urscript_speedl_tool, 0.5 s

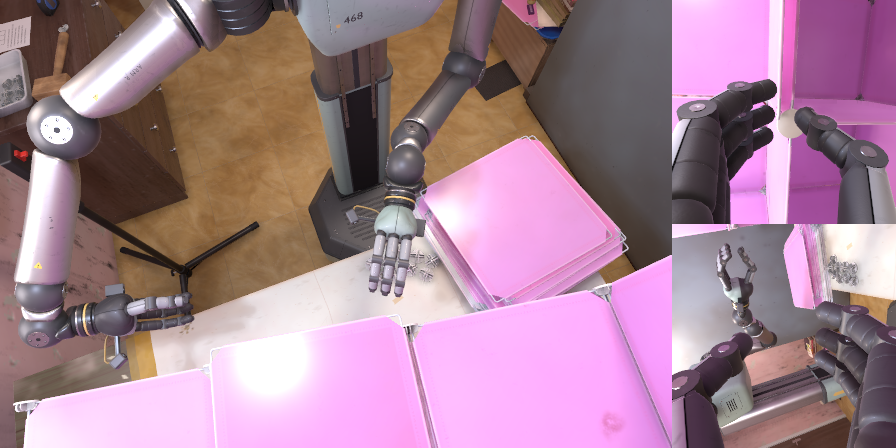R -378 790 154, 94 28 20, -29 96 1, 52, tips 0 -36 145, 23 34 147, 0 34 147, -23 34 147. L 15 773 180, -20 15 -97, 0 99 15, 16, tips 0 18 145, 23 -15 146, 0 -15 147, -23 -16 147. Camera 1937, -9 93 36, 99 10 0

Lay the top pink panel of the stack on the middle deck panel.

speedl(in_tool([-0.001, -0.001, 0.000, 0.00, 0.00, 0.00]), a=5) # right
rq_move(148) # right
set_thumb([0.000, 0.000, 0.000]) # right
set_index([0.000, 0.000, 0.000]) # right
set_middle([0.000, 0.000, 0.000]) # right
set_ring([0.000, 0.000, 0.000]) # right
speedl(in_tool([-0.054, 0.016, -0.114, -0.24, -0.08, 0.01]), a=5) # left
rq_move(200) # left
set_thumb([0.000, 0.003, 0.001]) # left
set_index([0.000, -0.004, 0.001]) # left
set_middle([0.000, -0.005, 0.001]) # left
set_ring([0.000, -0.005, 0.000]) # left
